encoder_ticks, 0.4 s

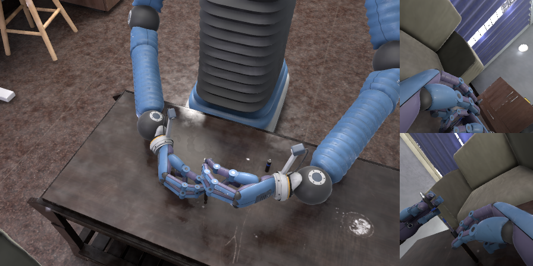R joints 31 12 -36 78 90 -18 14, 793 111 74, 8 98 -17, 100 -8 2, 6, tips 18 30 145, 25 52 142, 7 51 142, -10 36 58. L joints 38 31 -36 75 134 -46 -6, 797 127 172, -23 -97 0, -97 23 0, 5, tips 16 -32 144, 24 -53 142, 6 -52 142, -9 -33 64. Torso joints 226. Camera 1203 262 807, -59 -23 -77, -37 93 0
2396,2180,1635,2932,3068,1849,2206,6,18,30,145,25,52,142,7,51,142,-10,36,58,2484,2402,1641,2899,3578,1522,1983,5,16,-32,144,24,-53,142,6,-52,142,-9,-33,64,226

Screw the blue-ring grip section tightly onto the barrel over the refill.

2396,2181,1634,2931,3067,1848,2206,0,18,48,143,21,42,138,6,43,138,-10,36,58,2479,2391,1652,2887,3587,1510,1967,0,15,-36,143,23,-52,142,6,-51,141,-9,-33,64,226
